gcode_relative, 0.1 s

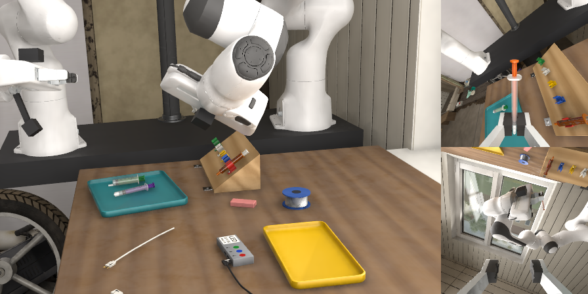R 517 -285 998, 25 97 0, -94 24 -26, 40. L 501 -29 908, -87 -14 -48, 16 83 -53, 5. Camera 1642 -246 1162, -94 21 -27, 22 97 -3

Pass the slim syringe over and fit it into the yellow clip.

T1 G91 G1 X0.0 Y-0.1 Z0.0
T2 G91 G1 X-3.7 Y-0.6 Z-3.4 A0.3 B-1.8 C-3.3 S0.2
